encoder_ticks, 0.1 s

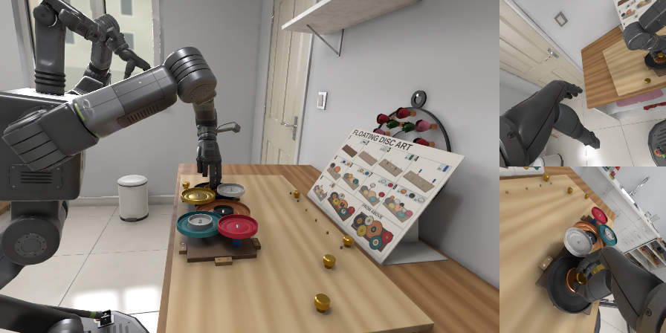R joints 125 7 -124 90 116 -100 170, 453 -103 72, 0 -1 -100, -21 -98 1, 18, tips 16 30 124, 24 63 125, 5 63 125, -10 43 56, -22 41 51. L joints 149 65 -74 124 -66 110 -115, 281 250 348, 0 0 -100, -100 0 0, 96, tips 15 12 123, 21 -106 124, 4 -106 125, -13 -107 122, -28 -104 102. Torso joints 219. Base. Camera 158 -883 372, 46 84 -27, 89 -46 7
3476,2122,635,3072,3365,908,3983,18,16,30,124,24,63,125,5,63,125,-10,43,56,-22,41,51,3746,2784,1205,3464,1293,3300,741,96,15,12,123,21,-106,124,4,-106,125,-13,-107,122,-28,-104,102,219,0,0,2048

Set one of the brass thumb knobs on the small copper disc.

3491,2139,647,3133,3297,933,3904,20,16,28,124,24,64,125,5,64,125,-10,44,56,-21,41,51,3746,2783,1205,3464,1293,3300,741,96,15,12,123,21,-106,124,4,-106,125,-13,-107,122,-28,-104,102,219,0,0,2048
